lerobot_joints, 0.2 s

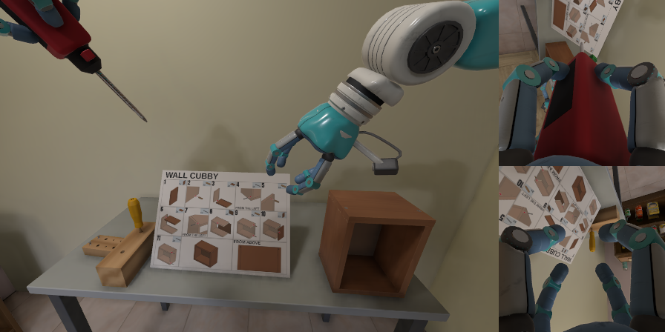R joints 73 62 -73 125 66 -53 -11, 442 -123 361, 37 44 -82, -18 90 40, 46, tips 0 -30 123, 30 0 123, 0 30 124, -29 0 123. L joints 72 64 -32 118 94 -86 -69, 440 173 565, 38 -44 -81, 76 65 0, 35, tips 0 24 122, 24 0 123, 0 -24 122, -24 0 122. Torso joints 661. Base. Head -9 19. Camera 167 -14 477, 93 -14 -33, -15 -99 0
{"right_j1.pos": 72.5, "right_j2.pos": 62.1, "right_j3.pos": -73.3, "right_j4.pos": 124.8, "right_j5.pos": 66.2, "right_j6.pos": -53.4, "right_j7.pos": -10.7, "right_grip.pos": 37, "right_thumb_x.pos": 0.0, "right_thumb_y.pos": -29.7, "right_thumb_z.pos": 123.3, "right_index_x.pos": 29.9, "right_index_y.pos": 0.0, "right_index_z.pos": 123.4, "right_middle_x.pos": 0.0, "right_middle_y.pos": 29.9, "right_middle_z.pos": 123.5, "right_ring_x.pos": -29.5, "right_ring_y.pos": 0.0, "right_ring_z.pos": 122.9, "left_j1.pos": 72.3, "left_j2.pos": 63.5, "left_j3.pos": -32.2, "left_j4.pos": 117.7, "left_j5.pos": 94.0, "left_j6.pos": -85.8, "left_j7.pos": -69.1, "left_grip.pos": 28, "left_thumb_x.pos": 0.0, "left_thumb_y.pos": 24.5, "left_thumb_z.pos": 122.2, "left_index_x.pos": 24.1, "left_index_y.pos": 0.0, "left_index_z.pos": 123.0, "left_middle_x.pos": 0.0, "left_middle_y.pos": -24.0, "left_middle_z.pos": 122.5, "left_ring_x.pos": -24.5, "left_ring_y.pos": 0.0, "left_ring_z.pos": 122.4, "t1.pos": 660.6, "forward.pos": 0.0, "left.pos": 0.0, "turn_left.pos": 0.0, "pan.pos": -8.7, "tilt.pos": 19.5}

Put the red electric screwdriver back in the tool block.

{"right_j1.pos": 72.5, "right_j2.pos": 62.3, "right_j3.pos": -73.3, "right_j4.pos": 125.0, "right_j5.pos": 66.1, "right_j6.pos": -53.3, "right_j7.pos": -10.6, "right_grip.pos": 37, "right_thumb_x.pos": 0.0, "right_thumb_y.pos": -29.2, "right_thumb_z.pos": 123.3, "right_index_x.pos": 29.8, "right_index_y.pos": 0.0, "right_index_z.pos": 123.4, "right_middle_x.pos": 0.0, "right_middle_y.pos": 29.8, "right_middle_z.pos": 123.6, "right_ring_x.pos": -29.6, "right_ring_y.pos": 0.0, "right_ring_z.pos": 122.9, "left_j1.pos": 72.6, "left_j2.pos": 63.5, "left_j3.pos": -32.2, "left_j4.pos": 117.8, "left_j5.pos": 94.1, "left_j6.pos": -85.9, "left_j7.pos": -68.8, "left_grip.pos": 16, "left_thumb_x.pos": 0.0, "left_thumb_y.pos": -2.6, "left_thumb_z.pos": 106.5, "left_index_x.pos": -14.9, "left_index_y.pos": 2.0, "left_index_z.pos": 96.0, "left_middle_x.pos": -1.0, "left_middle_y.pos": 13.0, "left_middle_z.pos": 97.5, "left_ring_x.pos": 12.5, "left_ring_y.pos": 2.0, "left_ring_z.pos": 97.4, "t1.pos": 660.6, "forward.pos": 0.0, "left.pos": -3.7, "turn_left.pos": 4.2, "pan.pos": -8.7, "tilt.pos": 19.5}
